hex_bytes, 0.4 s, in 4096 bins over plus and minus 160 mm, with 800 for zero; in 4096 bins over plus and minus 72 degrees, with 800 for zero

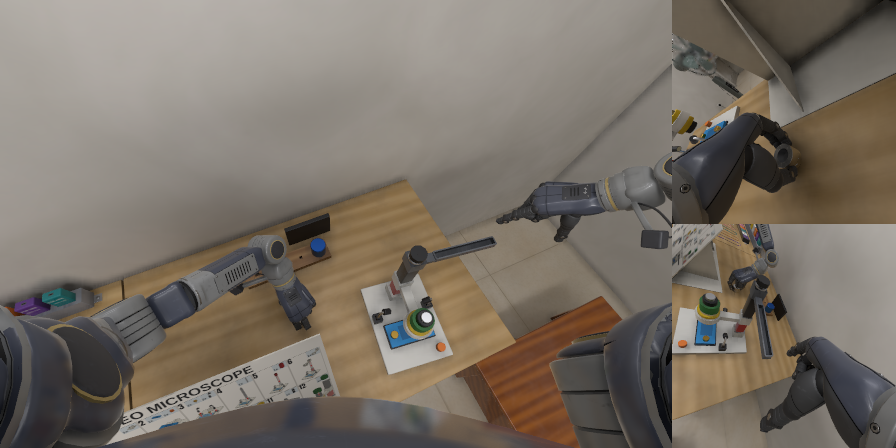R 409 552 302, 0 100 0, -93 0 36, 71, tips 15 -12 123, 15 105 124, 6 44 75, -10 40 66, -21 39 60. L -109 830 185, 0 100 0, -55 0 83, 28, tips 15 -24 124, 24 -67 126, 6 -68 125, -10 -43 56, -22 -42 51. Base. Head 0 60. Camera 853, 0 87 49, 100 0 0

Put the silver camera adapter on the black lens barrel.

8767B98007FC86F82A50F7FF83A81880179A8198008008008008008008008008007F67FB76C800800800DB3800800800800800800800800800800800800800800800800800800800800
